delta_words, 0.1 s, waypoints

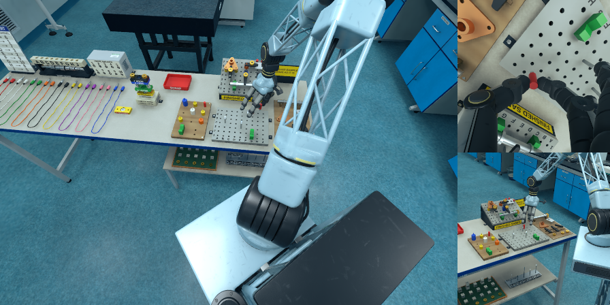R 168 756 773, -4 100 -3, -83 -5 -56, 7, tips 0 -17 175, 30 97 176, 0 14 178, -30 97 176. Camera 875, 0 85 53, 100 0 0

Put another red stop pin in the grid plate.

R right 24 down 33 near 2 tipaway 0 close 7t500517492i500500500m500473486r500500500
